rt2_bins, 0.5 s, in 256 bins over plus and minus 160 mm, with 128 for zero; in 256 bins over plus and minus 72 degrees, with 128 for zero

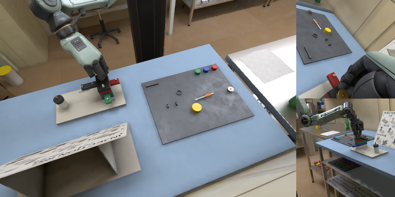R 570 -51 136, 0 0 -100, 53 85 0, 15, tips 18 39 149, 32 74 151, 8 72 149, -14 49 72. Base. Camera 936 246 600, -51 -14 -85, -20 98 -4

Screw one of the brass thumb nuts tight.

0 127 128 128 128 129 56 254 128 130 127 127 127 127 128 127 128 128 129 126 128 128 128
